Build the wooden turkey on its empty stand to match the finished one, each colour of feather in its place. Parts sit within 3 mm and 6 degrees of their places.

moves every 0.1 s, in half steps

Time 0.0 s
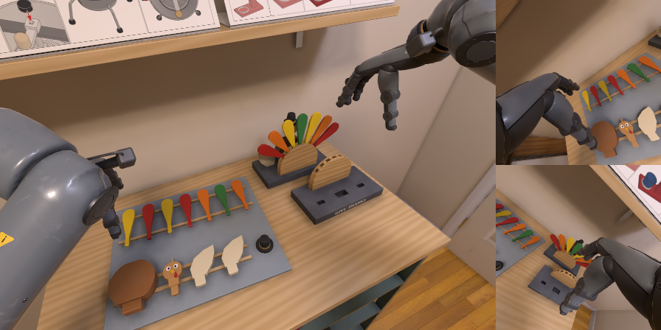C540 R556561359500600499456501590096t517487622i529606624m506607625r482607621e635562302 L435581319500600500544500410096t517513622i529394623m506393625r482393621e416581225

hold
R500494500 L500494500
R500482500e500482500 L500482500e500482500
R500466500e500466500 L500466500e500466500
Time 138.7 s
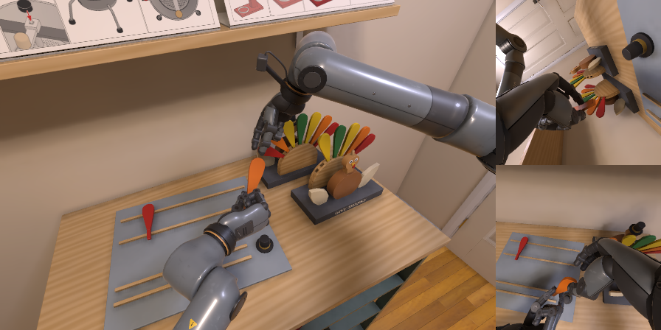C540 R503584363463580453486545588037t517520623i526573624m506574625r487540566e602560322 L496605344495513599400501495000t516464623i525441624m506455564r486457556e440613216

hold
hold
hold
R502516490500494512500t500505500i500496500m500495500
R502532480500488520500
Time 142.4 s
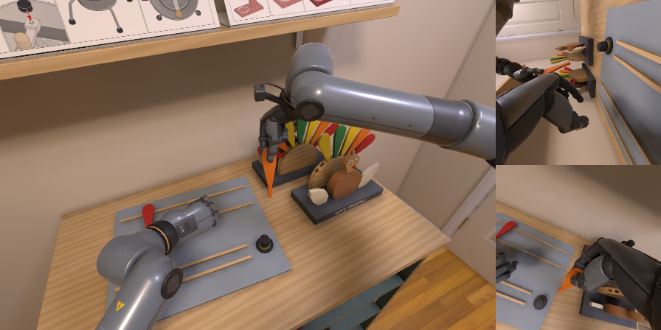C540 R508589363489596473473523594003t517535624i524556625m506555624r487542557e604558322 L462616344483555582405514471017t517477624i526430625m506456575r487460567e429603213

R518490512523490476500e495476503 L406514520474488487500
R518492512523488476500e495474503 L404514519474486489500
R520492514524488474500 L406514520474486489500e483472533
R520492514526488475500 L406514520474488489500e488476540
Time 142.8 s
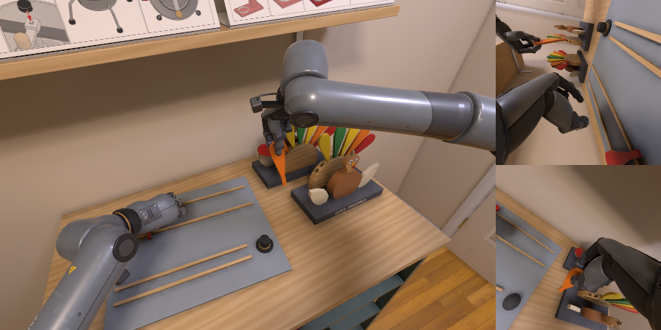C540 R513587367509599491468512594003t517535624i524556625m506555624r487542557e603553322 L441620348482571568410516459017t517477624i526430625m506456575r487460567e424595219

R522494515525490477500 L409518518474488489500
R523496515523490476500 L419524518472486486500
R527500516523488476500 L436536515472486486500
R533506517523488476500 L463540511476488489500
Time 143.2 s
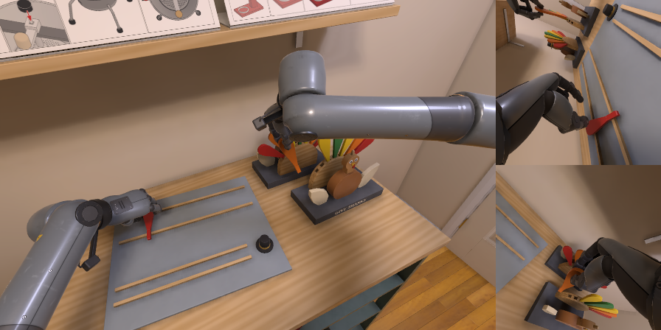C540 R518586371527596511461501592003t517535624i524556625m506555624r487542557e604551322 L423626351484585550416515448017t517477624i526430625m506456575r487460567e423591229

R539512520523490476500 L487542503481492492500
R543518519520492480500 L498532502487494495500
R542524517515492485500 L500524500490494498500
R532524515508496491500e524500495 L500514500494496499500
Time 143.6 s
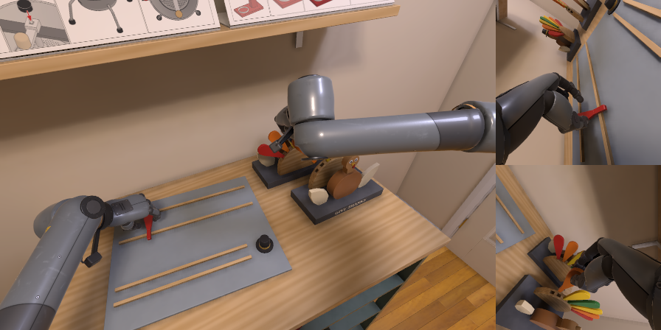C540 R528590376539588527454493589003t517535624i524556625m506555624r487542557e609552320 L421634351486591539420513442017t517477624i526430625m506456575r487460567e424591234

R520522510503498496500 L500508500
R511514506
R506508501
hold
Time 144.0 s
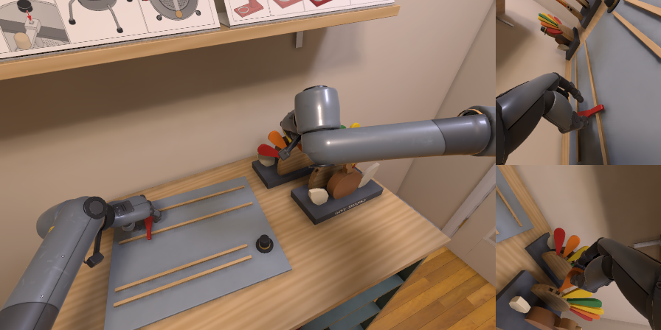C540 R531593377541587528453493588003t517535624i524556625m506555624r487542557e612552319 L421635351486592538420512441017t517477624i526430625m506456575r487460567e425591235

hold
hold
R500502502 L500502500t500498500i500501500
R502504502496500499500 L498504502t500492499i499506499m500500499r500500499
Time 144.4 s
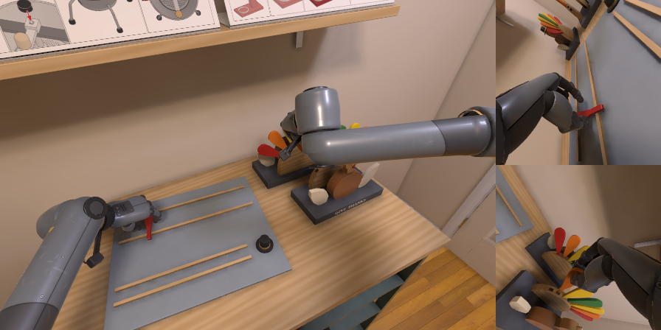C540 R531594378541587528454493588003t517535624i524556625m506555624r487542557e612552319 L421635351486591538420512441016t517476624i526431625m506456575r487460567e425591235

R504506503494498499500 L497506504t500498500i500502500m500500501r500500499
R503504505494496499500 L497506504500502500500t500492498i499507498m500500499
R505506505 L497506504t500503500i500499500m500500501r500500501
R504506503496498497500 L497506504i500498501r500500501
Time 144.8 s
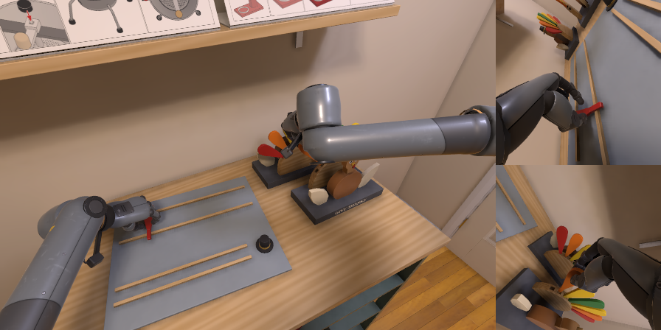C540 R532595378541588525452497588003t517535624i524556625m506555624r487542557e612552319 L421637352487591538420512442009t517471623i525435624m506456575r487460566e425591236

R504506503496498497500 L497506504500502500500
R504506503 L498506502
R505508503 L498506502
R508508502 L500508500
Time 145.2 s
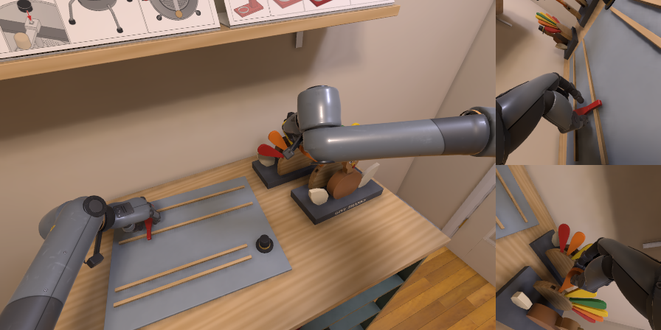C540 R533597379542588525451499587003t517535624i524556625m506555624r487542557e612552319 L420638353487591538419512443014t517475623i525432625m506456575r487460567e426592237

R506506501 L500506500
R505508503 L500506498
R505508503 L500506500
R506508501 L500508500
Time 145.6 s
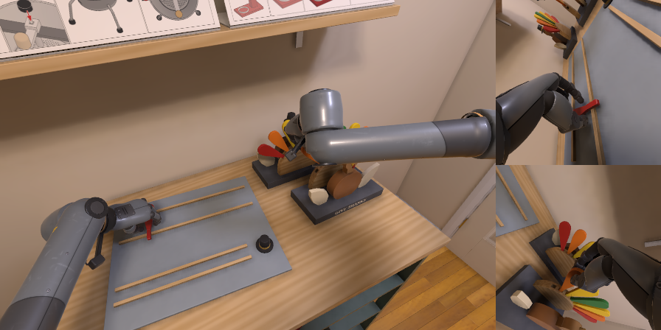C540 R534598380542588525451499587003t517535624i524556625m506555624r487542557e613553319 L420640353487591538419512443014t517475623i525432625m506456575r487460567e426592237

R506508501 L500506500
R505508503 L500506498
R505506503 L500504500
R506506501 L500502500
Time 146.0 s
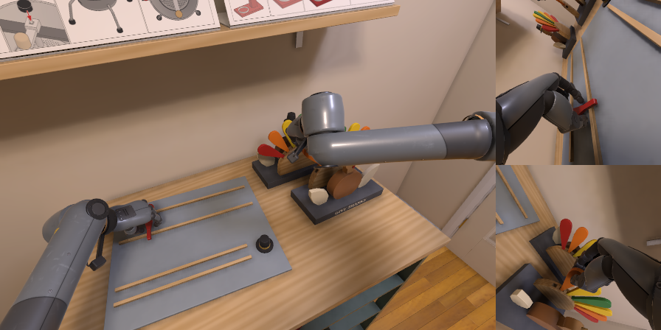C540 R535600380542588525451499587003t517535624i524556625m506555624r487542557e614554319 L420641353487592538419512443014t517475623i525432625m506456575r487460567e427592237

R504508501
R504508503
R505506503
R506506501
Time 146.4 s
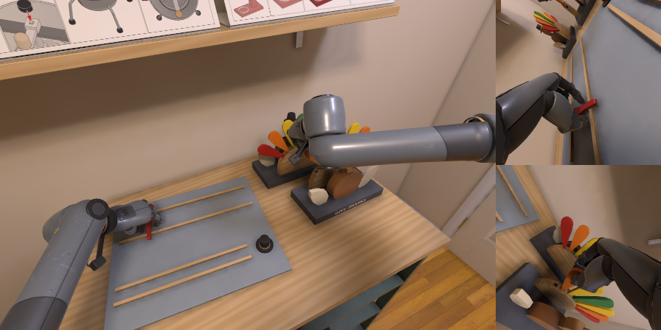C540 R536602381542588525451498587003t517535624i524556625m506555624r487542557e615554318 L420641353487591538419512443014t517475623i525432625m506456575r487460567e427592237

R504506501
R506508501498500500500
R505508503
R505508503
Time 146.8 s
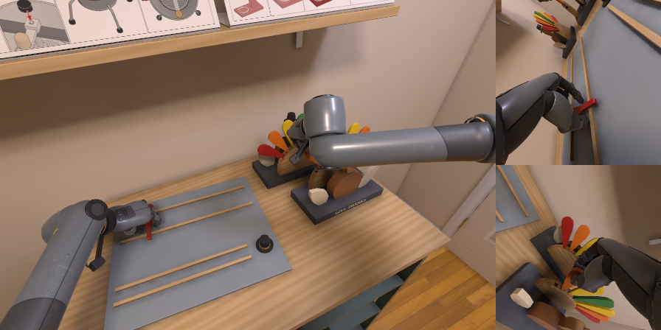C540 R536602380541588525451499587003t517536624i524556625m506554624r487542557e615554318 L420641352487591538419512443014t517475623i525432625m506456575r487460567e427592237

R502502500500500500500
hold
hold
hold
R502502500
